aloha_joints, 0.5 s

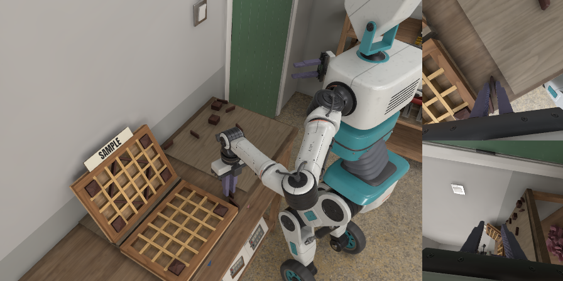R joints -5 46 -11 123 -61 35 -162, 420 -86 195, 42 91 0, 1 0 -100, 45. L joints 104 123 -118 129 -106 82 4, 200 485 23, 0 0 -100, -8 -100 0, 18. Torso joints 329. Base. Camera -425 1073 1070, 57 -46 -68, -63 -78 0
[1.812, 2.140, -2.058, 2.247, -1.853, 1.433, 0.075, 0.14, -0.095, 0.802, -0.196, 2.151, -1.069, 0.616, -2.823, 0.35, 0.329, 0.000, 0.000, 0.000]

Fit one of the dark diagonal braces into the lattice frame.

[1.809, 2.145, -2.059, 2.252, -1.855, 1.431, 0.084, 0.00, -0.096, 0.802, -0.196, 2.152, -1.069, 0.616, -2.822, 0.35, 0.329, 0.000, 0.000, 0.000]
